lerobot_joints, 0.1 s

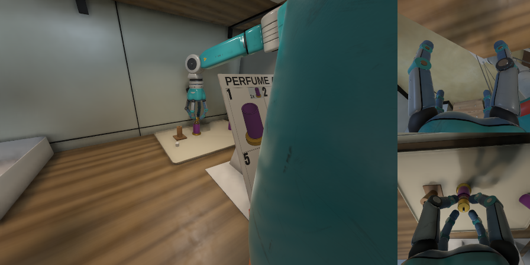R joints 56 88 -69 80 -81 74 -9, 433 -585 90, 1 0 -100, -98 -21 -1, 31, tips 0 -22 123, 22 0 123, 0 22 123, -22 0 123. L joints 82 43 -68 123 -89 93 6, 335 105 165, 0 0 -100, 0 -100 0, 126, tips 0 73 123, 73 0 123, 0 -73 123, -73 0 123. Torso joints 481. Base. Head -60 23. Camera 123 -80 260, 47 -79 -39, -86 -51 0
{"right_j1.pos": 55.8, "right_j2.pos": 88.2, "right_j3.pos": -69.3, "right_j4.pos": 79.7, "right_j5.pos": -81.0, "right_j6.pos": 73.5, "right_j7.pos": -8.7, "right_grip.pos": 24, "right_thumb_x.pos": 0.0, "right_thumb_y.pos": -21.7, "right_thumb_z.pos": 123.2, "right_index_x.pos": 21.7, "right_index_y.pos": 0.0, "right_index_z.pos": 122.9, "right_middle_x.pos": 0.0, "right_middle_y.pos": 22.2, "right_middle_z.pos": 123.2, "right_ring_x.pos": -22.0, "right_ring_y.pos": 0.0, "right_ring_z.pos": 122.8, "left_j1.pos": 82.0, "left_j2.pos": 43.2, "left_j3.pos": -67.7, "left_j4.pos": 122.9, "left_j5.pos": -88.6, "left_j6.pos": 92.7, "left_j7.pos": 5.9, "left_grip.pos": 100, "left_thumb_x.pos": 0.0, "left_thumb_y.pos": 72.7, "left_thumb_z.pos": 123.1, "left_index_x.pos": 72.8, "left_index_y.pos": 0.0, "left_index_z.pos": 123.1, "left_middle_x.pos": 0.0, "left_middle_y.pos": -72.8, "left_middle_z.pos": 123.1, "left_ring_x.pos": -72.8, "left_ring_y.pos": 0.0, "left_ring_z.pos": 123.1, "t1.pos": 480.5, "forward.pos": 0.0, "left.pos": 0.0, "turn_left.pos": 0.0, "pan.pos": -59.6, "tilt.pos": 22.9}

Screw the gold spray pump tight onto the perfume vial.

{"right_j1.pos": 54.6, "right_j2.pos": 88.1, "right_j3.pos": -67.8, "right_j4.pos": 79.7, "right_j5.pos": -81.3, "right_j6.pos": 73.8, "right_j7.pos": -36.2, "right_grip.pos": 24, "right_thumb_x.pos": 0.0, "right_thumb_y.pos": -21.1, "right_thumb_z.pos": 123.4, "right_index_x.pos": 22.0, "right_index_y.pos": 0.0, "right_index_z.pos": 123.0, "right_middle_x.pos": 0.0, "right_middle_y.pos": 21.8, "right_middle_z.pos": 123.3, "right_ring_x.pos": -22.1, "right_ring_y.pos": 0.0, "right_ring_z.pos": 122.8, "left_j1.pos": 82.0, "left_j2.pos": 43.2, "left_j3.pos": -67.7, "left_j4.pos": 122.9, "left_j5.pos": -88.6, "left_j6.pos": 92.7, "left_j7.pos": 5.9, "left_grip.pos": 100, "left_thumb_x.pos": 0.0, "left_thumb_y.pos": 72.7, "left_thumb_z.pos": 123.1, "left_index_x.pos": 72.8, "left_index_y.pos": 0.0, "left_index_z.pos": 123.1, "left_middle_x.pos": 0.0, "left_middle_y.pos": -72.8, "left_middle_z.pos": 123.1, "left_ring_x.pos": -72.8, "left_ring_y.pos": 0.0, "left_ring_z.pos": 123.1, "t1.pos": 480.4, "forward.pos": -0.2, "left.pos": 0.0, "turn_left.pos": 0.0, "pan.pos": -59.5, "tilt.pos": 22.9}
